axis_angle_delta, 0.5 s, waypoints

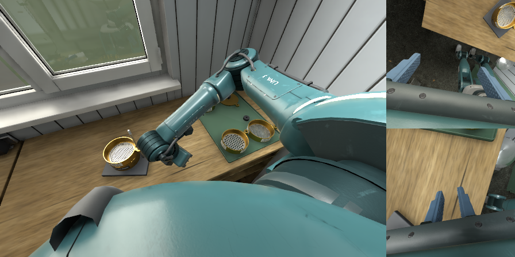R 348 -149 913, 18 -46 -87, -94 -35 -1, 26. L 355 349 1277, 0 0 -100, 0 -100 0, 110. Base. Head -31 51. Camera 95 -39 1396, 55 -32 -77, -51 -86 0

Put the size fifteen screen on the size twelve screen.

right position: -4.2 -18.6 -1.5; rotation: 0.02 0.05 -1.00 3.1
left position: 0.0 0.0 0.0; rotation: 0.99 0.04 0.16 0.1
